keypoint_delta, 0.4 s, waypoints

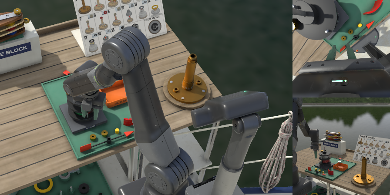R -117 1432 1136, 0 100 1, 97 1 -23, 33. Base. Camera 1580, 5 76 65, 100 -6 0

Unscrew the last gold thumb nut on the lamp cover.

R467417539529501534472501463 B500500500
